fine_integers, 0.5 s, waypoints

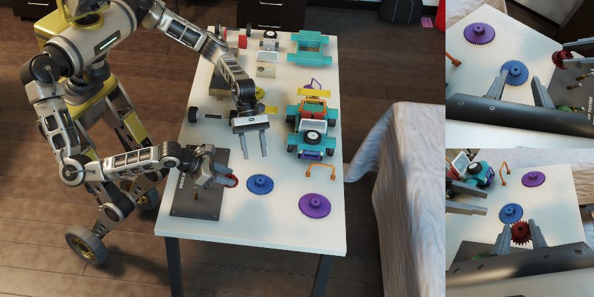R 608 -79 855, 61 53 -58, 66 -75 1, 34. L 623 49 849, 53 -54 -65, -71 -70 0, 47. Base. Camera 1137 -971 2031, -37 60 -71, 84 54 1
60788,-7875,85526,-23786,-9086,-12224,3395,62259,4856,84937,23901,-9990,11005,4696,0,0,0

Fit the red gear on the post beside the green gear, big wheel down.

49849,-5911,84998,-22878,-10264,-11710,2173,65548,2326,83923,23912,-8862,12170,4696,8,1,0
